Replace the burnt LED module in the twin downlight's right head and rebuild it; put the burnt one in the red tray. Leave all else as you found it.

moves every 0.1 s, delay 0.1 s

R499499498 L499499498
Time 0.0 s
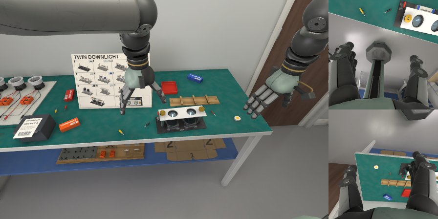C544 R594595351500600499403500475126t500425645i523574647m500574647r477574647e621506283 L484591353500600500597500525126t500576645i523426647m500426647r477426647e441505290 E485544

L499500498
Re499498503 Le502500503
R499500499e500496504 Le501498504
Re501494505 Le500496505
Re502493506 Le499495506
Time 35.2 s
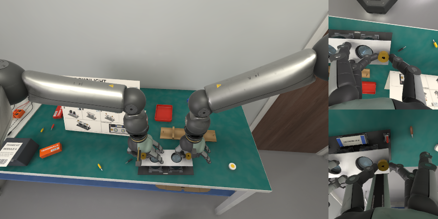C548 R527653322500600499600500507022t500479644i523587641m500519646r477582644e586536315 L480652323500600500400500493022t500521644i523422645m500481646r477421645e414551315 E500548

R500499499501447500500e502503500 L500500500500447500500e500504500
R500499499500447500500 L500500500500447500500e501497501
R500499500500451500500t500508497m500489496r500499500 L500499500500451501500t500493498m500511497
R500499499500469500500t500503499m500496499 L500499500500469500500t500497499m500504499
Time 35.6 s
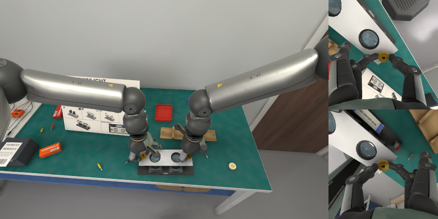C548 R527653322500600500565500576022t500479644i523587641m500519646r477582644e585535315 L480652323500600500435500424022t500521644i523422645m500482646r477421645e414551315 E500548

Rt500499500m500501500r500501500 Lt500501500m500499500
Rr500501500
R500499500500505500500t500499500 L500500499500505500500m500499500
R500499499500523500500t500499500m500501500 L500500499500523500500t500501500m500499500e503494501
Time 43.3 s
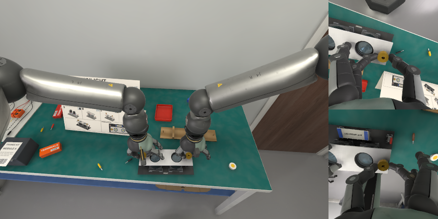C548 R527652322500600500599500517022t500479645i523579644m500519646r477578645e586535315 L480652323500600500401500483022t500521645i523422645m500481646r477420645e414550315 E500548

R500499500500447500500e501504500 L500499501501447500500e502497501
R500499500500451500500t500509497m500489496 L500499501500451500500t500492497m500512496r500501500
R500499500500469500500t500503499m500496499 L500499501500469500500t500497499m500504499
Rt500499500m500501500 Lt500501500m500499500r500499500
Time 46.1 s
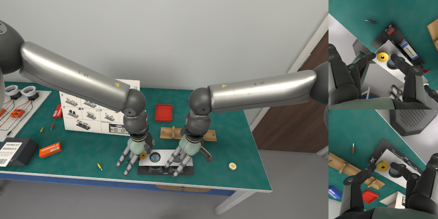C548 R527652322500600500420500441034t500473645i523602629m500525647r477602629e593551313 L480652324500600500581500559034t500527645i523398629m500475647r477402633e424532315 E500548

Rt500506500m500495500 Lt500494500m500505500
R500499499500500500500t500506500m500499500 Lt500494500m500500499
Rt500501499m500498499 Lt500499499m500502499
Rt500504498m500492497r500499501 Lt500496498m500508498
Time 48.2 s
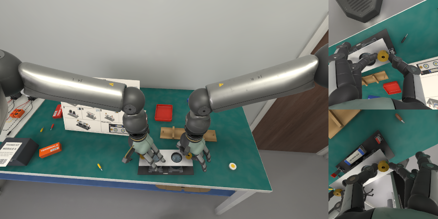C548 R527652322500600500591500458022t500479645i523579644m500519646r477578645e588540314 L480652323500600500410500543022t500520645i523421644m500480646r477415642e415547315 E500548

R500499498500449500500 L501499499500449500500
R500499498500449500500 L501499499500449500500
R501499498500450500500e498496499 L501500499500450501500e500509500
R501499498500450500500e500501499 L501500499500450501500e503497502
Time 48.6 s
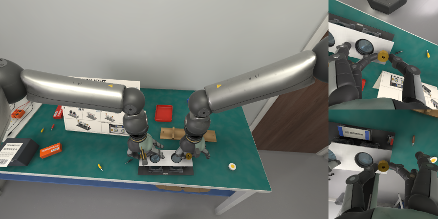C548 R527653322500600500595500531022t500480645i523579645m500519646r477578645e586536315 L480653323500600500405500469022t500520645i523421644m500481646r477414642e413552315 E500548

R501499499500449500500 L501499499500449500500e501495501
R501499499500453500500 L501499499500453500500
R500498499500471500500 L500499499500471500500
R501498499500489500500 L500498500501489500500
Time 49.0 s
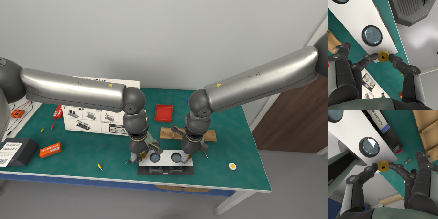C548 R527653322500600500550500586022t500480645i523579645m500519646r477578645e585534315 L480652323500600500449500414022t500521645i523421644m500481646r477414642e414551315 E500548

R501497499t500509497i500499501m500487496 L501497499
Rt500506499m500492498 L501497499
Rt500505499i500501499m500493498r500502499
Ri500503498r500504498
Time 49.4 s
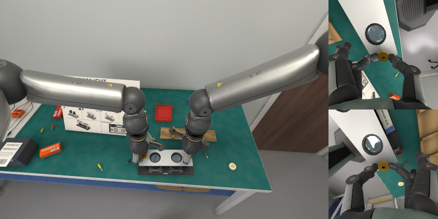C548 R527652322500600500542500591022t500480645i523578645m500520646r477578645e585533314 L480652323500600500458500409022t500520645i523421644m500481646r477414642e413551315 E500548

Ri500505498r500505498
R500499499i500504498r500504498
R500498499 L500498499
R500494499 L500494499
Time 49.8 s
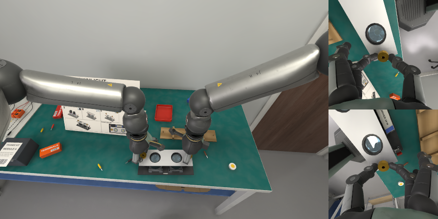C548 R527652322500600500542500591023t500479645i523582643m500520647r477582643e585533315 L480652323500600500458500409022t500520645i523421644m500481646r477414642e413551315 E500548

R501489499500502500500 L500489500
R504487499500510500500 L498487504500504500500
R508488498500520500500 L493488509499509500500
R512490498500528500500 L487491520500517500500
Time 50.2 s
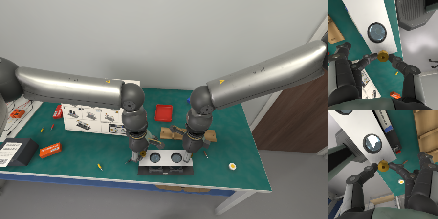C548 R528648322500600500547500588023t500479645i523583642m500520647r477583642e586531314 L480648324500600500456501410022t500520645i523421644m500481646r477414642e413549314 E500548

R515494498500533500500t500506498m500491497 L482494528500525500500
R516497498500535500500t500507498i500498501m500489497r500498501 L478498533500531500500e495488497
R515498498500535500500t500509497i500497502m500488496r500497502 L477502534500533500500
R514498498500534499500i500496502m500486495r500496502 L478510532500534500500
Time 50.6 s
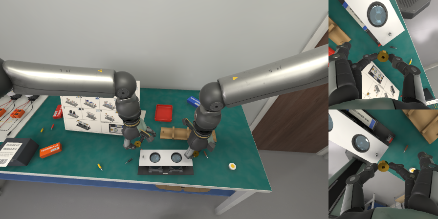C548 R533646321500600500578500563023t500479645i523583642m500520647r477583642e594532311 L474646334500600500433500426022t500520645i523421644m500481646r477414642e409545313 E500548

R514500498500534500500t500511496m500485495 L481520528501533500500
R514501498500535500500m500484494 L486532521501529500500
R514502498500535500500i500499501r500498501e512505494 L491541513501523500500
R513503498500535500500i500499501 L495544505500514500500e512524505
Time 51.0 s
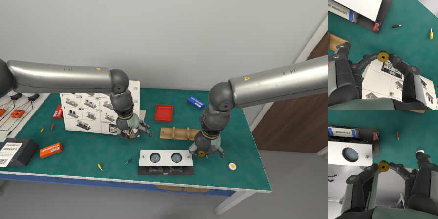C548 R540646321500600500600500509022t500480645i523579644m500520647r477579644e601535308 L465654348500600500404500471022t500520645i523421644m500481646r477414642e410547313 E500548

R512505498500535500500 L498541501e512524504
R511507498500535500500 L500530499e511519504
R510509498500535500500 L500522498
R509511498500535499500 L500515498501500500500
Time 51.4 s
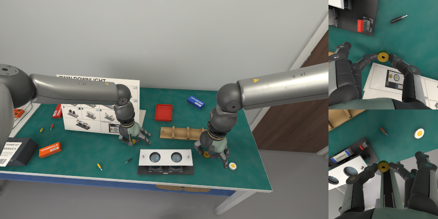C548 R545647321500600500591500458022t500480645i523578645m500520647r477578645e606537305 L464671350500600499402500483022t500520645i523421644m500481646r477414642e414555314 E500548

R507513499500534499500 L500510499
R505515499501535500500
R504516499501533500500
R503519499500525500500e499513502
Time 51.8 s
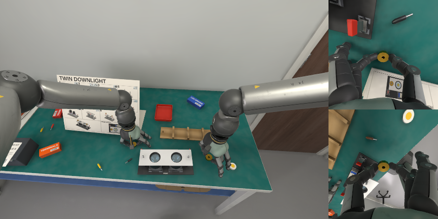C548 R548653321500600500558500418022t500480645i523578645m500520647r477578645e609543305 L464676350500600500402500483022t500520645i523421644m500481646r477414642e415559315 E500548

R502524498500515500500 L500500499
R502530498501507500500t500509497i500499500m500486495
R500533499t500505498m500491497
R500529499500500500500i500502499m500492498r500502499
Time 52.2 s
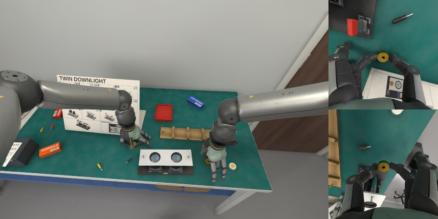C548 R549664320500600500535500406022t500480645i523578645m500520647r477578645e608550306 L464676350500600500402500483022t500520645i523421644m500481646r477414642e415559315 E500548

R500522499t500506498m500490497
R500514500t500508497i500501499m500489496r500501500
R500509499
R500505499i500499500r500499500
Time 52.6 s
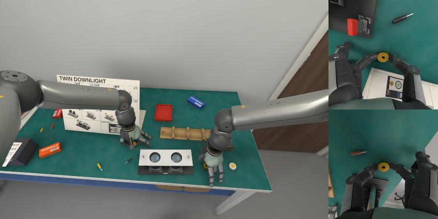C548 R549674320500600499534499406023t500479645i523579645m500520647r477579645e606557306 L464676350500600500402500483022t500520645i523421644m500481646r477414642e415559315 E500548

Rt500507498
hold
hold
Rt500504499m500494498 Lt500494498m500508498r500499499
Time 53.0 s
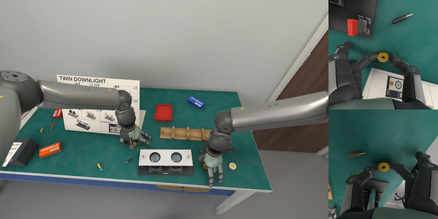C548 R549676320500600500534500406022t500480645i523578645m500520646r477578645e606558307 L464676350500600500402500483022t500520645i523421644m500481646r477414642e415559315 E500548

Rt500501500m500500501 Lt500500501m500501500r500499500
Rt500499500m500501500 Lt500501500m500499500
Lr500499499
R500499499m500500499 Lt500501499
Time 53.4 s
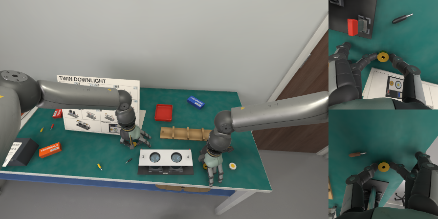C548 R549676321500600500535500406025t500479645i523578645m500522647r477578645e606558307 L464676350500600500402500483025t500522645i523421644m500479647r477414642e415559315 E500548

Rt500498500i500502499m500501500r500501500 Lt500502500i500498499m500499500r500498499
Rt500494500i500503499m500505500r500503499 Lt500506500i500497499m500495500
Rt500491500i500513493m500507500r500513493 Lt500509500i500488494m500491500r500492494
Rt500493500i500517490r500516491 Lt500507500i500484490m500494500r500493495
